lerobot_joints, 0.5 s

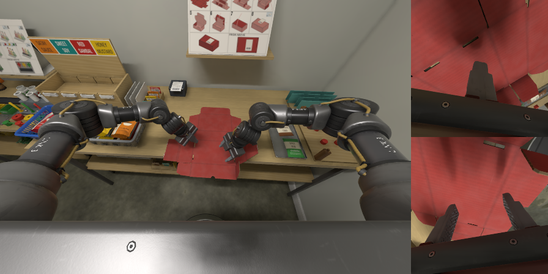R joints 75 28 -99 109 -59 -20 52, 467 -96 925, 11 31 -94, -92 -33 -22, 70. L joints 74 23 -98 91 -48 -14 16, 549 55 911, 18 -41 -89, 68 -61 42, 0. Torso joints 847. Base. Head 0 54. Camera 123 1 1533, 59 0 -81, 0 -100 0
{"right_j1.pos": 75.5, "right_j2.pos": 28.5, "right_j3.pos": -98.6, "right_j4.pos": 109.4, "right_j5.pos": -59.3, "right_j6.pos": -19.5, "right_j7.pos": 52.3, "right_grip.pos": 64, "left_j1.pos": 73.6, "left_j2.pos": 23.3, "left_j3.pos": -98.0, "left_j4.pos": 91.4, "left_j5.pos": -48.2, "left_j6.pos": -14.2, "left_j7.pos": 15.9, "left_grip.pos": 0, "t1.pos": 846.9, "forward.pos": 0.0, "left.pos": 0.0, "turn_left.pos": 0.0, "pan.pos": 0.0, "tilt.pos": 54.0}

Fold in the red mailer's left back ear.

{"right_j1.pos": 70.2, "right_j2.pos": 20.7, "right_j3.pos": -97.4, "right_j4.pos": 90.3, "right_j5.pos": -61.6, "right_j6.pos": -14.0, "right_j7.pos": 68.2, "right_grip.pos": 64, "left_j1.pos": 73.0, "left_j2.pos": 34.5, "left_j3.pos": -103.5, "left_j4.pos": 80.6, "left_j5.pos": -26.7, "left_j6.pos": 11.1, "left_j7.pos": -44.0, "left_grip.pos": 0, "t1.pos": 846.9, "forward.pos": 0.0, "left.pos": 0.0, "turn_left.pos": 0.0, "pan.pos": -0.1, "tilt.pos": 54.0}
